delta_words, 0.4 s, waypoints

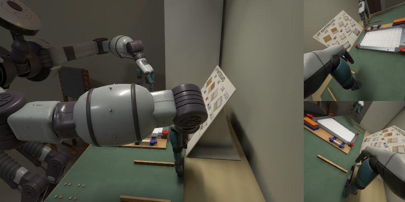R 75 400 572, 0 100 2, 16 -2 99, 73, tips 21 -7 153, 22 117 156, 9 54 93. L -48 336 1154, -1 100 0, -66 0 75, 49, tips 21 -11 153, 22 -106 155, 9 -54 92. Base. Camera 1242, -1 34 94, 100 4 0

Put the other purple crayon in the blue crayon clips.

R right 2 down 31 tipnear 1 open 1t500500500i500505498m500500500 L left 1 up 1 near 1 tipaway 0t500500500i500500500 B500500500
